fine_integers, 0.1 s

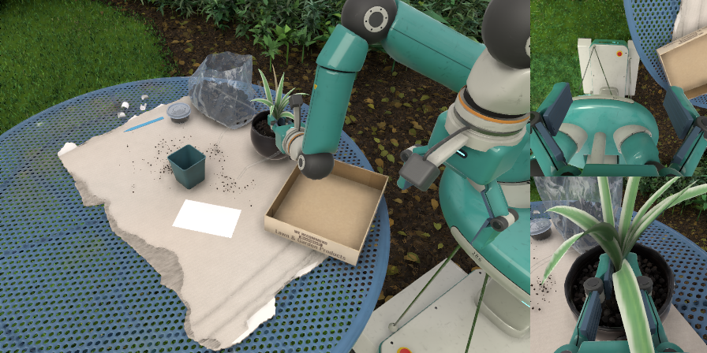R 341 -581 107, -25 -94 -24, -96 26 -3, 12. L 475 -62 357, 0 0 -100, 0 -100 0, 96. Camera 825 77 729, -40 -58 -71, -83 56 1
34078,-58100,10692,11506,-15396,9334,1240,47491,-6225,35673,31406,-7,-20,9600

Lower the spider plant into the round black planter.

34074,-58108,10673,11516,-15391,9336,1140,47490,-6229,35675,31407,-8,-18,9600
